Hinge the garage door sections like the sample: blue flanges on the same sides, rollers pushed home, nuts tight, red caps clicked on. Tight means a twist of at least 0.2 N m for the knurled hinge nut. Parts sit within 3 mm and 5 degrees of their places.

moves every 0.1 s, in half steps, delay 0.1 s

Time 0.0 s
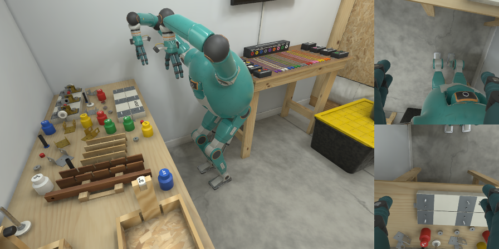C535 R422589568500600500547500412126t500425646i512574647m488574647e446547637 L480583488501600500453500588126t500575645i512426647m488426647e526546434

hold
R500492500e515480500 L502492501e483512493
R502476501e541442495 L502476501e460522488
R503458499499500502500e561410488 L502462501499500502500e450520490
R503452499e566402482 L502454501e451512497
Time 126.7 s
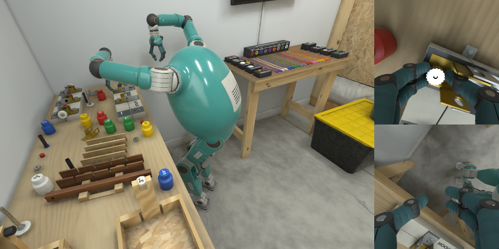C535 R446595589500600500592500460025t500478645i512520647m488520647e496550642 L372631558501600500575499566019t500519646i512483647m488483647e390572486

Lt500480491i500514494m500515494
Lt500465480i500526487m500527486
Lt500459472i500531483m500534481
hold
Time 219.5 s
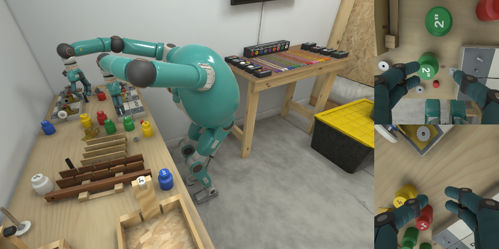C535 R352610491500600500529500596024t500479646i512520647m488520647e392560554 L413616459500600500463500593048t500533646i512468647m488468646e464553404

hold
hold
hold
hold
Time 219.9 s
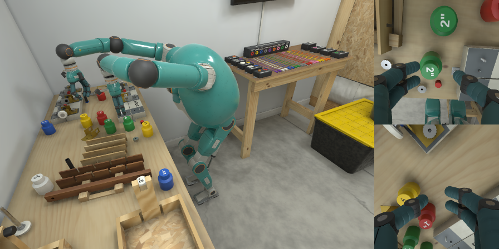C535 R352610491500600500529500596024t500479646i512520647m488520647e392560554 L414616458500600500462500593048t500533646i512468647m488468646e465553403

hold
hold
L517510496500518500500
L530516495500534500500
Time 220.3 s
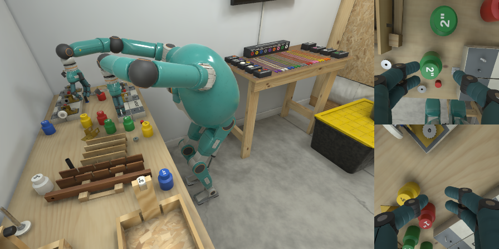C535 R352610491500600500529500596024t500479646i512520647m488520647e392560554 L415617458500600500467500594048t500533646i512468647m488468646e465553403

L522512494500524500500
L507504499500508500500
hold
hold
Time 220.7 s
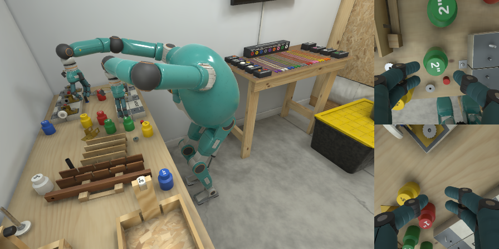C535 R353610491500600500529500596024t500479646i512520647m488520647e392560554 L418618457500600500478500598048t500533646i512468647m488468646e467554401

L500516500
L500532500
L502538501
L502534501
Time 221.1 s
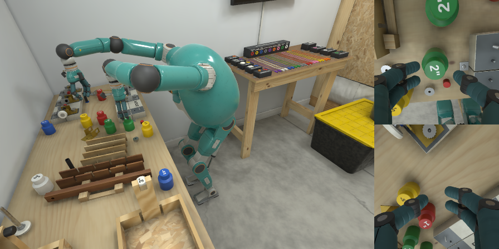C535 R353610491500600500529500596024t500479646i512520647m488520647e392560554 L418624458500600500478500597048t500533646i512468647m488468646e466557400

L500532500
L500526500
L500516500
L500506500499500502500
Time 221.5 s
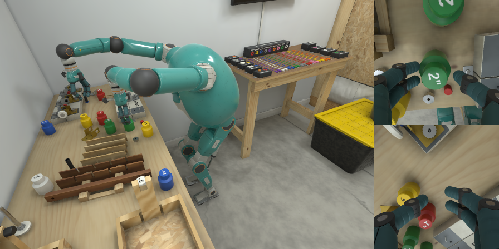C535 R353610491500600500529500596024t500479646i512520647m488520647e392560554 L418629458500600500478500597048t500533646i512468647m488468646e465560400

L500500500
hold
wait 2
Lt500491500i500509500m500508501
Lt500488500i500512500m500511501
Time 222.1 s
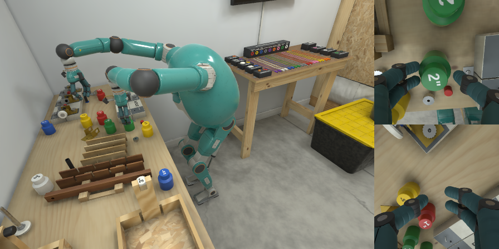C535 R353610491500600500529500596024t500479646i512520647m488520647e392560554 L418629458499600500478500597046t500532646i512469647m488469646e465560400

Lt500488500i500512500m500512500
Lt500497499i500503499m500503499
Lt500494497i500504498m500505498
Lt500487495i500508497m500508497
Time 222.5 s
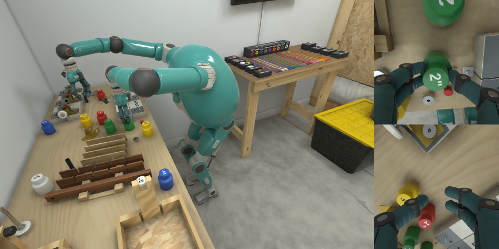C535 R353610491500600500529500596024t500479646i512520647m488520647e392560554 L418629458499600500478500597030t500524646i512477647m488477647e465560400

Lt500484494i500511496m500510496
Li500512497m500512497
L496494494
L486482486
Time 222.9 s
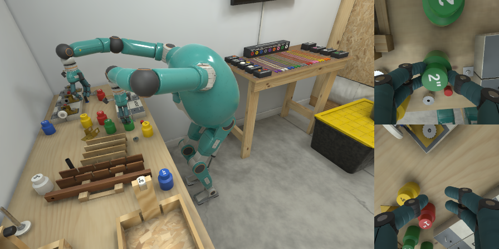C535 R353610491500600500529500596024t500479646i512520647m488520647e392560554 L418629457500600500478500597028t500522644i512478646m488477646e465559400

L476480475i500512496m500512496
L466488467e503498499
L470504468e497500503
L481514479
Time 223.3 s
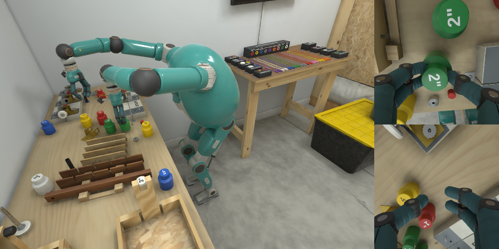C535 R353610491500600500529500596024t500479646i512520647m488520647e392560554 L412626452500600500478500597027t500522645i512478646m488477646e466559400

L491516490
hold
hold
hold
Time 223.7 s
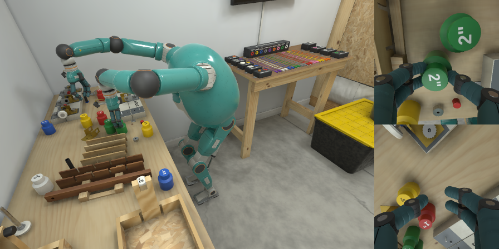C535 R353610491500600500529500596024t500479646i512520647m488520647e392560554 L411629450500600500478500597027t500522645i512478646m488477646e465560399

hold
R484504528 L500500500t500493498i500506498m500506498
R467508558 L500502500t500499500i500501500m500501500
R454510581 Lt500502500i500498500m500498500
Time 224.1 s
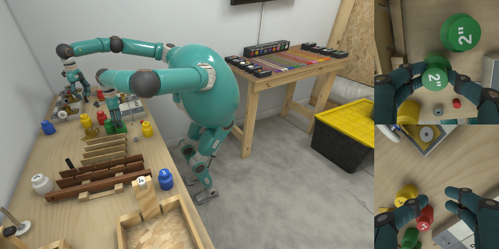C535 R348611499500600500529500596024t500479646i512520647m488520647e391561558 L411629450499600500478500597029t500523645i512477646m488477647e465560399

R448510589 L499496502500498500500t500503500i500497500m500497500
R446512595 L500476504504490500500t500503500i500496500m500496500
R449512593 L501454509510478502500t500507500i500492500m500493500
R448512595500502500500 L502454512517460505500t500507500m500494500
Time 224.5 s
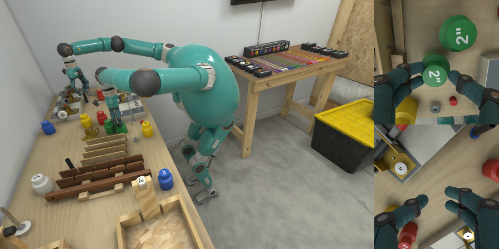C535 R338614516500600500529500596024t500479646i512520647m488520647e390563570 L410624451499600503470496595037t500527645i512473647m488473647e467558399

R446512595 L501466513526446506500
R447514591 L500474515530438501500
R453514582500500500500 L499474517532438500500m500499500
R463518563 L501474518531440498500e533494483
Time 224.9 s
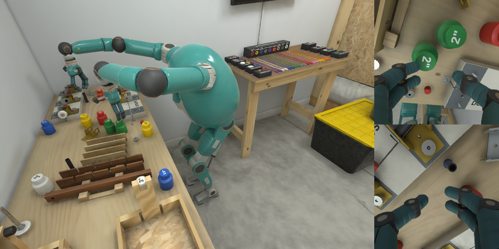C535 R326617538500600500529500596024t500479646i512520647m488520647e389566576 L410617455490597524429476566047t500532645i512468647m488469647e474558395

R473522545 L501472518535440495500t500501500e532494485
R486514524 L501474518536442491500e530500484
R494504508 L501476518538444487500e530502484
L501476518537444485500
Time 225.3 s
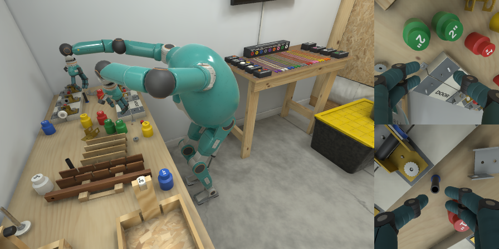C535 R323619542500600500529500596024t500479646i512520647m488520647e389567577 L411611460483589542407471523048t500533645i512468647m488468647e480557391

L499476519537446483500
L499474519540448482500
L501476520541448478500
L501476520541452474500
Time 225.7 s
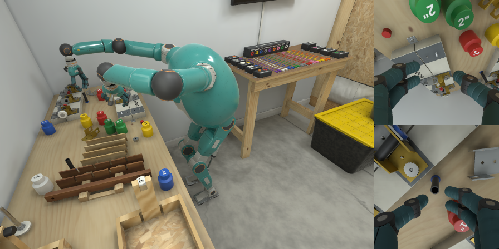C535 R323619542500600500529500596024t500479646i512520647m488520647e389568577 L410606464476579557403483483048t500533645i512468647m488468647e486558388

L501478518540456476500
L500486511526472485500
hold
hold
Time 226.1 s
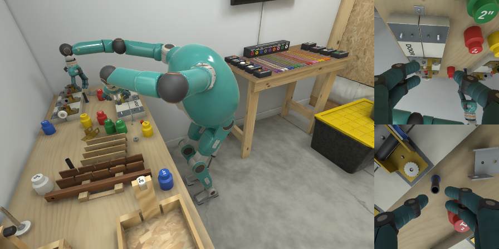C535 R323619542500600500529500596024t500479646i512520647m488520647e389568577 L410603467473571565408500461048t500533645i512468647m488468647e489559387

hold
R495500496
R492504492
R494522493
R496540498 L500500500
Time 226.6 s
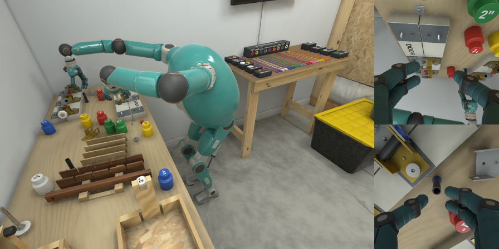C535 R322621541500600500529500596024t500479646i512520647m488520647e389569575 L410603466473571565408500462048t500533645i512468647m488468647e489559387

R497544501
R500538500
R500522500
hold
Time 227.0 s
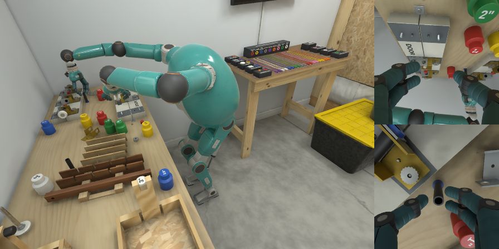C535 R322629541500600500529500596024t500479646i512520647m488520647e388572576 L410603467473571565408500462048t500533645i512468647m488468647e489559387

R500500500
hold
Rt500505500i500496500m500495500 Lt500497500i500504500m500504500
Ri500495500m500494500 Lt500489500i500511500m500511500
Rt500505500i500495500 Lt500494501i500504500m500504500
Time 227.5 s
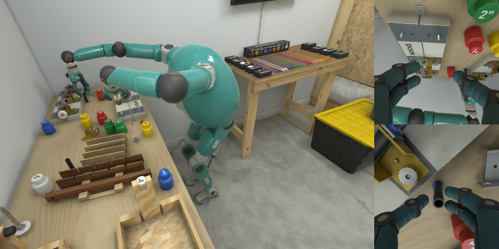C535 R322629541500600500529500596016t500483646i512516647m488516647e388572576 L410603467473571565408500462037t500528645i512474647m488474647e489559387

Rt500505500i500495500m500494500 Lt500496499i500504499m500504499
Rt500505500i500495500m500494500 Lt500498500i500503500m500503500
Rt500505500i500495500m500494500 Lt500496499m500503499
Rt500503500i500495500m500494500 Lt500490498i500507499m500507499
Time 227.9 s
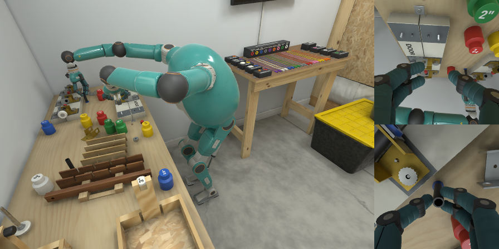C535 R322629541500600500529500596008t500487646i512512647m488511647e388572576 L410603467473571565408500462030t500524645i512477647m488477646e489559387

Rt500503499i500498499m500498499 Lt500499500i500502500m500502500
Rt500507496i500495497m500495497 Lt500498500i500503499m500502500
Rt500512494i500493496m500493496 Lt500494499i500507499m500506499
R503496499500502500500i500492497 L496500505t500499500i500501500m500501500
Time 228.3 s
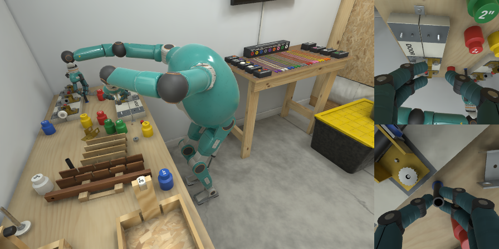C535 R322629541500600500529500596005t500488645i512512646m488510647e388572576 L410603467473571565408500462022t500520644i512481646m488480646e489559387

R511472494496506498500i500492497m500492497 L475502524t500493498i500505499m500506499
R527448487489512495500 L452506547t500504502i500496501m500497501e437496526
R550452477479526489500t500509496 L433508568e415490543
R572466467469540481500e516486571 L421508578i500496501
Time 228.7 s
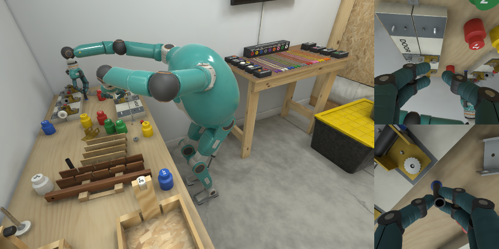C535 R330620537504599488543509590004t500489645i512511646m488510647e390568583 L399604478473571565408500462022t500520645i512481646m488481646e477558393

R583478461465546475500e520494577 L417510581
R588478459465546470500e525498577 L417508581
R589484457466544467500e525506571 L424512579t500501500
R589484457466544462500e525506564 L430516575
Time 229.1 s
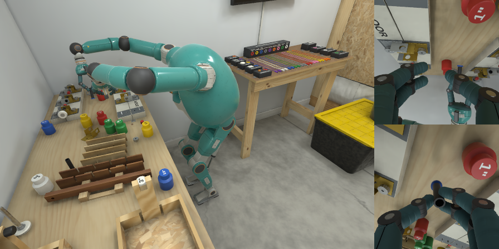C535 R349616527516590461573516566004t500489645i512511646m488510647e394568599 L382607495473571565407500462024t500521646i512480646m488480646e457559407

R588486459468542461500 L448526563
R584484459471538460500 L468532547502498501500
R576488462475532462500 L486524524
R561488467480526466500
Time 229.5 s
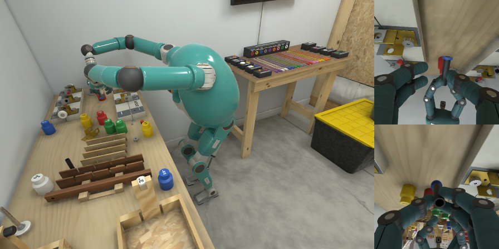C535 R365613519525576440589506544004t500489645i512511646m488510647e400569610 L376612504473571566408501462025t500522646i512480646m488480646e448563417

R534494481489514480500 L500500500500500500500
R511498494
R500500500
R499500502498500499500
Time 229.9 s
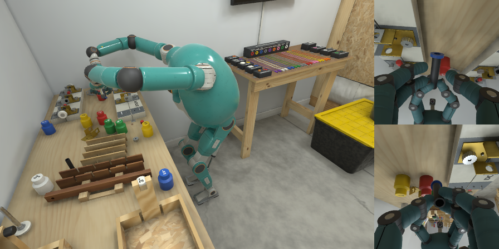C535 R370612517527571435592500538004t500489645i512511646m488510647e401570612 L376612504473571566408501462025t500522646i512480646m488480646e448563417

hold
R500500500
L500500500499502502500
L499506508497506507500
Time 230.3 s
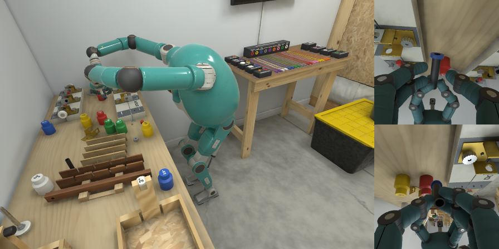C535 R370612517527571435592500538004t500489645i512511646m488510647e401570612 L376612504473571566408500462025t500522646i512480646m488480646e448563417

L498512516497510512500
L496516520499508508500
L492518518
L491518518
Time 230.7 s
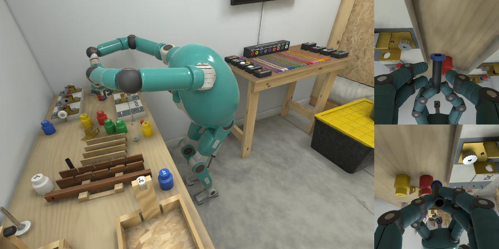C535 R370612517527571435592500538004t500489645i512511646m488510647e401570612 L375615507472570566406494467025t500522646i512480646m488480646e446565419

L494516515
L497510507
hold
hold
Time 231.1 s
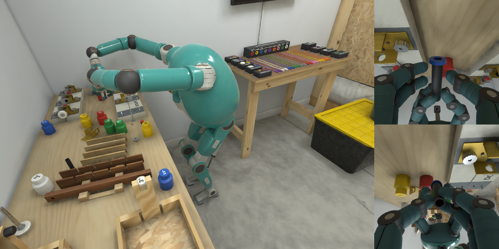C535 R370612517527571435592500538004t500489645i512511646m488510647e401570612 L374617509472570566406494467025t500522646i512480646m488480646e445566421

hold
L500500500498500499500t500495500i500504500m500504500
hold
L497500501t500495500i500504500m500504500
Lt500495500i500504500m500505500
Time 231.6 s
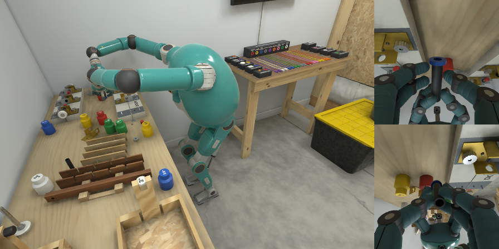C535 R370612517527571435592500538004t500489645i512511646m488510647e401570612 L374617509473570566406494467017t500517646i512483646m488483646e445566421

L500500500t500495500i500504500
Lt500495500i500504500m500505500
Lt500498499i500501500m500501500
Lt500494497i500504498m500504498
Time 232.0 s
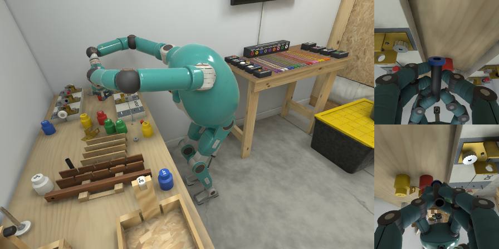C535 R370612517527571435592500538004t500489645i512511646m488510647e401570612 L374617509473570566406495467013t500515646i512485647m488485647e445566421

Lt500489495i500507497m500508497
Lt500486494i500510496m500510496
hold
Lm500510496
Rt500506498i500494498m500493497
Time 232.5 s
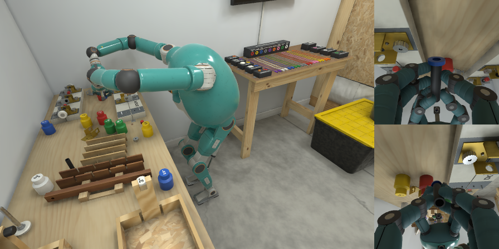C535 R370612517527571435592500538004t500489645i512511646m488510647e401570612 L374617509473570566406495467011t500513645i512485646m488486646e445566421

Rt500502499i500498499m500498499
Rt500499500i500501500m500501500
Rt500498500i500502500m500502500
Rt500497500i500503500m500503500
Rt500496500i500504500m500504500
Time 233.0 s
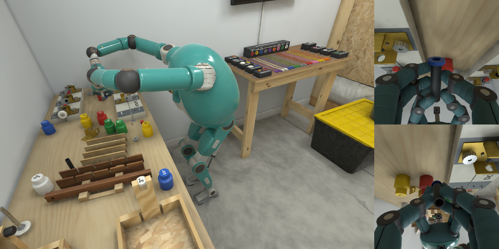C535 R370612517527571435592500538008t500487645i512513646m488512647e401570612 L374617509473570566406495467011t500513645i512485646m488486646e445566421

Rt500488500i500513500m500515500
Rt500480500i500521500m500524499
Rt500474500i500526500m500527499
Rt500478500i500521500m500522500
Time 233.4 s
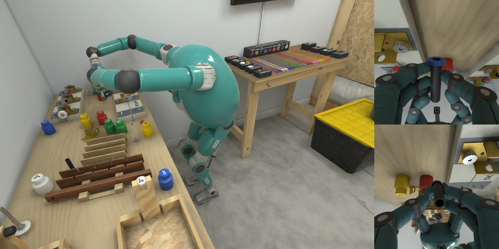C535 R370612517527571435592500538038t500473645i512527647m488528647e401570612 L374617509473570566406495467011t500513645i512485646m488486646e445566421

Rm500513500
Rm500506500
hold
hold
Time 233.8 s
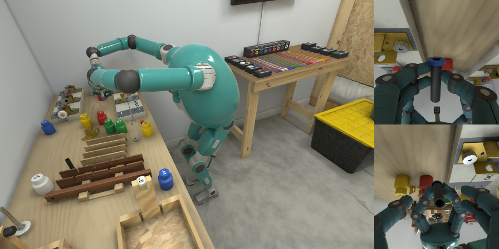C535 R370612517527571435592500538072t500455645i512544647m488545646e401570612 L374617509473570566406495467011t500513645i512485646m488486646e445566421

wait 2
R500498500
R498492506
R497486514 L500498500
R493478523
R490472530 L506498500496500498500
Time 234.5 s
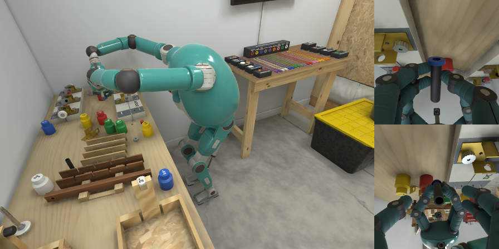C535 R369609519527571435592500538072t500455645i512544647m488545646e402569614 L374617509473570566406495467011t500513645i512485646m488486646e445566421

R484470539501494507500 L538496498480500490500
R477474545502484516500 L571490495460498481500
R474488543501472529500 L594488491447496476500
R469504539501460539500 L605494491440496471500
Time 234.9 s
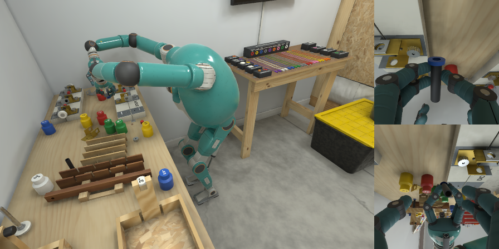C535 R365604527526573437589507546072t500455645i512544647m488545646e404567615 L384616508479584550406496467011t500513645i512485646m488486646e447550426

R466514536504454543500 L601514490439494470500
R466516536507452542500 L588534491442494474500
R466518536505452541500e494494489 L554556494456496482500
R467518534506450539500e492498488 L522564498472498489500
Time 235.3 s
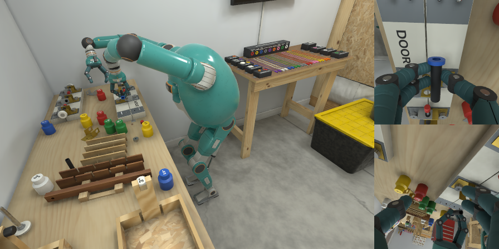C535 R358607536522582448562529573072t500455645i512544647m488545646e402568613 L405621505496599510407499464011t500513645i512485646m488486646e447539442

R465516533506450537500e490504487 L504544500488500493500
R465518533507448535500e490506487
R467516534508446534500e491500485
R468518535510444532500 L502500501500500500500
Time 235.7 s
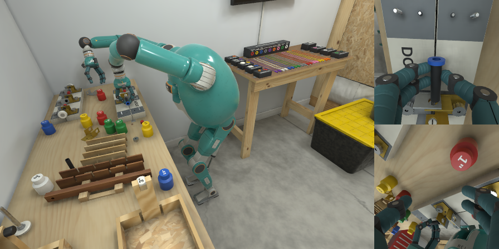C535 R349611544516591461515537592072t500455645i512544647m488545646e400568610 L406628504500600501407500463011t500513645i512485646m488486646e445541446

R467518534511444531500
R465516533510444528500
R465518533512442524500
R467518534512442522500
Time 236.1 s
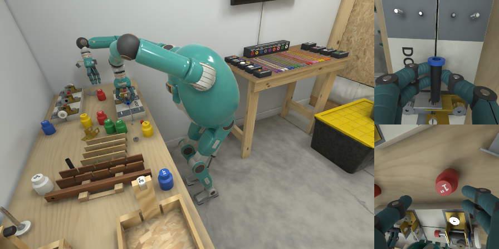C535 R343614551511595472474530592072t500455645i512544647m488545646e398569606 L406628504499600501407500463011t500513645i512485646m488486646e445541446

R467518534513442521500
R466518536513442521500
R466518536516440519500
R467518534517440516500
